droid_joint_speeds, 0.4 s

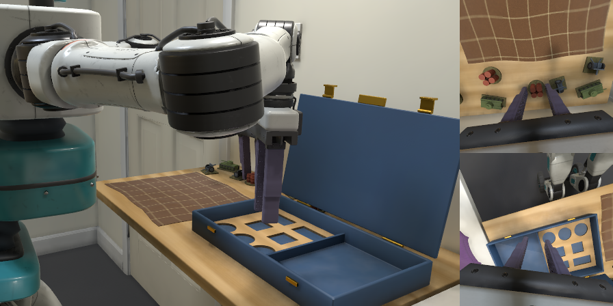R joints 96 79 -86 127 -83 97 -111, 340 -330 106, 0 0 -100, 34 94 0, 44. L joints 92 15 -102 67 -90 77 -120, 585 86 19, 12 2 -99, -13 99 0, 48. Torso joints 274. Base. Camera -64 -913 364, 48 84 -23, 87 -49 3

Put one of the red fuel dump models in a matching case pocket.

[0.00, 0.00, 0.00, 0.00, 0.00, 0.00, 0.00, 0.66, 0.00, 0.00, 0.00, 0.01, 0.00, 0.00, 0.01, 0.94, 0.000, 0.000, 0.000, 0.000]
